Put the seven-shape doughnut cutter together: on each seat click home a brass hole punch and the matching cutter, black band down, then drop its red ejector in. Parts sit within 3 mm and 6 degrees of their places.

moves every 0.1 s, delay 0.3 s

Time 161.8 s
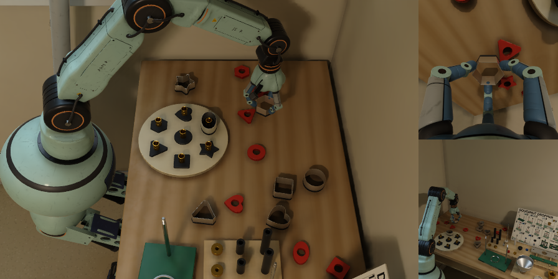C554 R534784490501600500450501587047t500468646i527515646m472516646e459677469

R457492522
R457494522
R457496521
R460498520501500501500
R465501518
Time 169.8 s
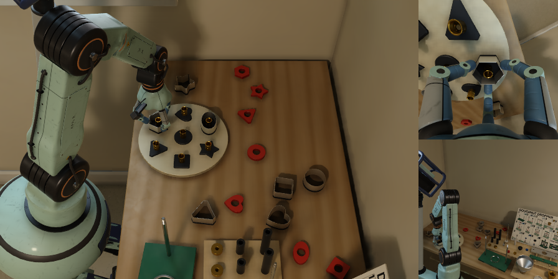C554 R461789475500600500449500586053t500465646i530516646m470517646e434664419

R519492544500509500500t500496501i504503501m497503501
R520497546500510500500
R521501546500510500500m499501500
R520505545501510500500
R519508543501510500500m499500500
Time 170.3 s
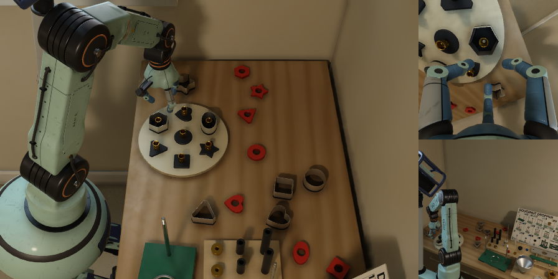C554 R467781491500600500460500592060t500462646i533519646m467519647e439668429

R516510537501508499500
R511512526501504499500
R507513516501502500500
R504508507
hold
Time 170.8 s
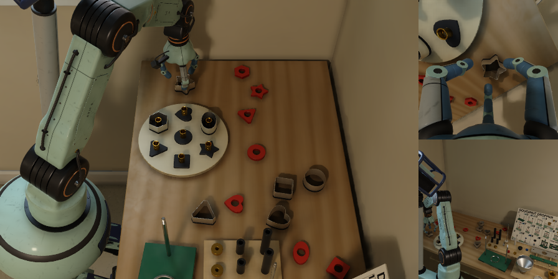C554 R477785513500600499476501597062t500461646i534520646m466520647e447678447

hold
R499500499
hold
R499502498
R498504496
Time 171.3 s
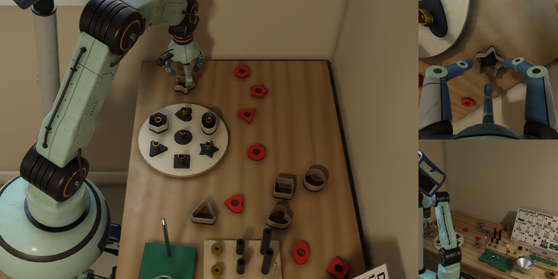C554 R479787516500600500477500597062t500461646i534520646m466519647e448679449

R498506495
R499508496
R500511498
R500512500t500505500i495497500m505497500
R500509501t500511500i490494500m510494500
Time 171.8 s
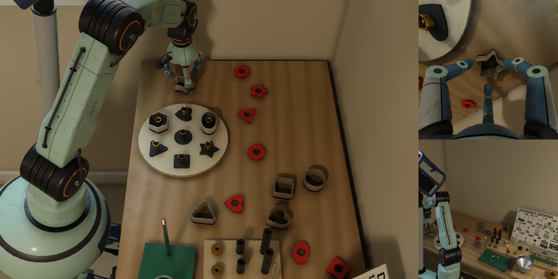C554 R478789515500600500477500597062t500461646i534520646m466519647e448679448

R500506500t500511500i490494500m510494500
Rt500501500i498499500m502499499
R500502500t500506497i490494496m511494495
Rt500515494i480488491m521488490
Rt500520492i475486487m525485487
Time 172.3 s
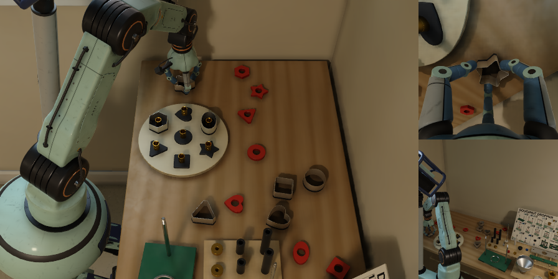C554 R478794514500600500477500597047t500469647i527516647m472516647e449680450

Rt500519493i476486488m524486488
hold
R500499499t500518493
R501490495
R504481488
R508477475500499500500
R512479463
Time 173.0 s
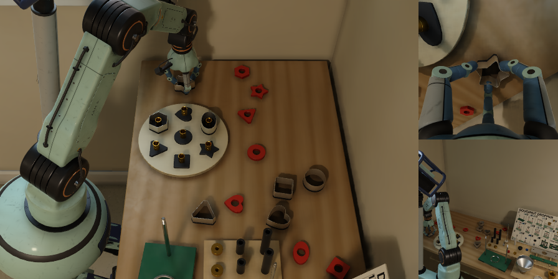C554 R478794514500600500477500597045t500470645i526515645m474515645e449680449

R514481456500499500500
R514484454499498500500
R514487454499498500500
R514489454499498500500
R515490452499498500500
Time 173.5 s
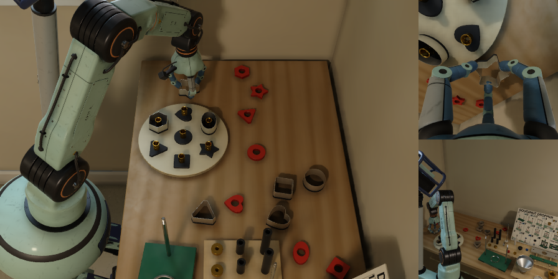C554 R484783496500600501475499597045t500470645i526515645m474515645e445671432

R515492452499498500500
R515496452499498499500
R515500454499498499500
R513506457
R511512464499499500500
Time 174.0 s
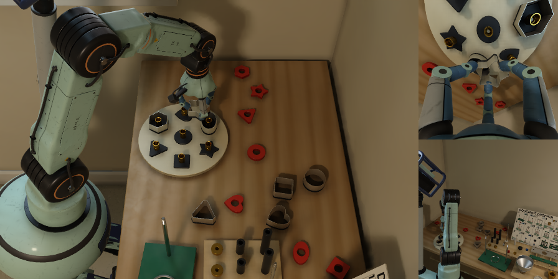C554 R492777470500600501471499596045t500470645i526515645m474515645e440666418

R508517477
R504518489
R501511496
hold
R500500500
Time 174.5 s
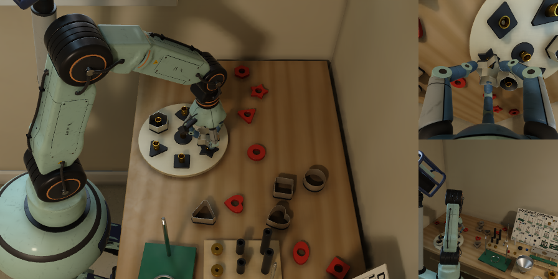C554 R498783452500600501469499595045t500470645i526515645m474515645e441666415

hold
hold
R500502501
R500504501
R500505501
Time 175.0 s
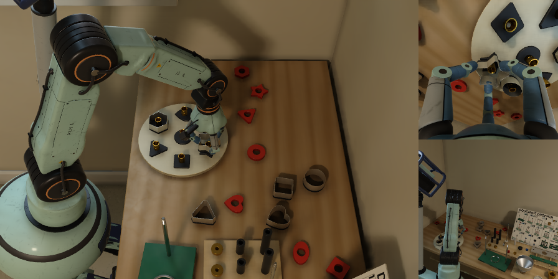C554 R498785451500600500469500595045t500470645i526515645m474515645e442666416

R500505501
R500505500
R500505500
R500505500m523485489
R500505500
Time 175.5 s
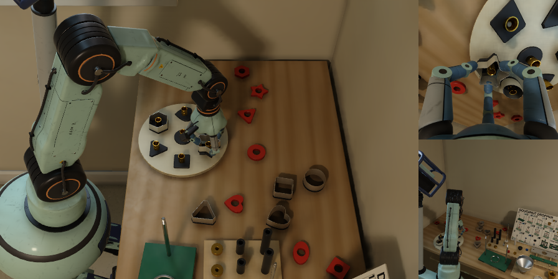C554 R498788452500600500469500595045t500470645i526515645m474515645e443667417

R500505500
R500504500i478485488m523486489
R500504500
R500506500
R500508500
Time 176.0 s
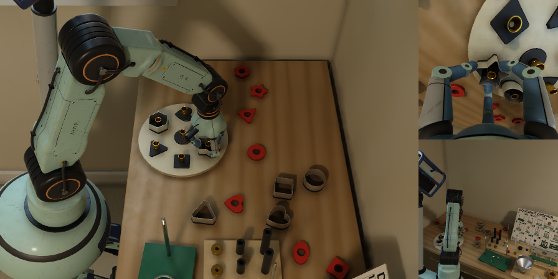C554 R498791452500600500469500595045t500470645i526515645m474515645e445668417

R500509500
R500511500
R500512500i477488490m524487489
R501500500500500500500
hold
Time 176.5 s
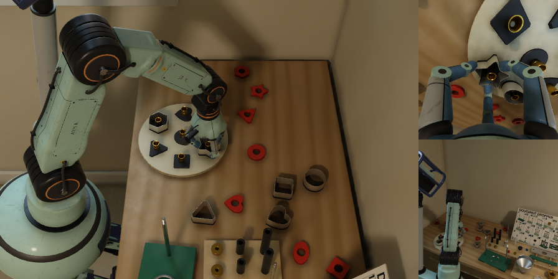C554 R498792452501600500469500595044t500469646i526514644m474514644e446668418

hold
R500501500
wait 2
R500500499t500515495i480489492m519489492
Rt500506499i492496498m508496498
R500499500t500499500i501500500m499500500
R501496499t500497500i502501500m498501500
R504487498i502501500
R510477497t500500499i499499500m501500500
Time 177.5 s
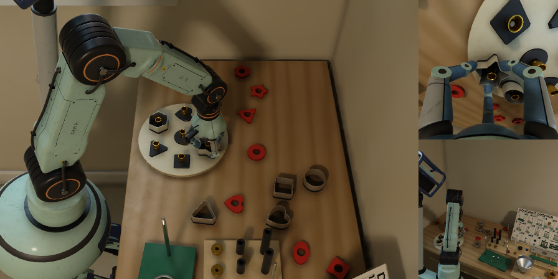C554 R498791452501600501469500595046t500468646i527515645m474515645e445668417

R526479492t500494500i504502500m494503500
R542486487499499501500t500492501i507504501m492505501
R550493485i507505501m492505501
R552496484500499500500t500496501m495503501
R551499484500499499500t500498500
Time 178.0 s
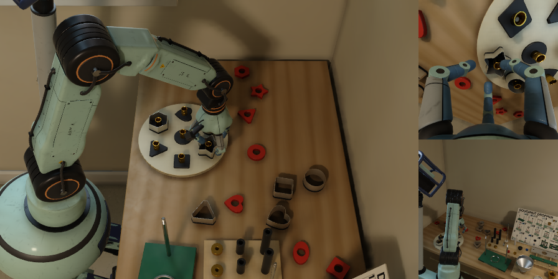C554 R506783449501600501469500595055t500463646i531517645m470517646e446668416

R552500484i502501500m498501500
R553501484500499499500
R552503484500499499500
R551504484499499499500
R551505484499499499500
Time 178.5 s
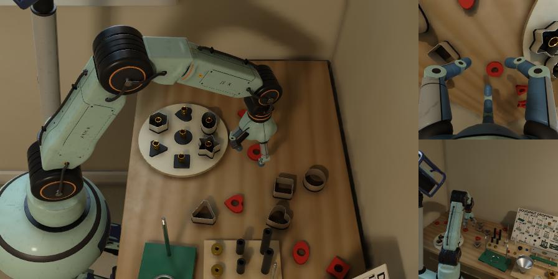C554 R535781441500600500467499595069t500457647i537521646m463521647e464679418

R549507486500499499500
R543509487
R532511490
R521512494
R510508498
